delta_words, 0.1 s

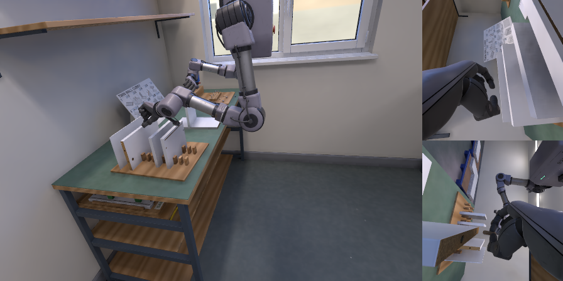R -207 400 1361, -62 49 -62, 59 -23 -77, 0, tips 15 38 107, 21 53 109, 5 45 63, -12 43 56, -28 41 51. L -359 392 968, -82 57 -1, 15 21 -96, 6, tips 16 -31 108, 22 -62 110, 5 -43 74, -11 -40 66, -27 -38 59. Base. Camera 1417, -5 47 88, 99 11 0

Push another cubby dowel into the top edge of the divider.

R left 1 down 8 near 1t502505498i499492495m500500500r500499500l500500500 L right 0 open 1t500501500i500500500m500500500r500500500l500500500 B500500500
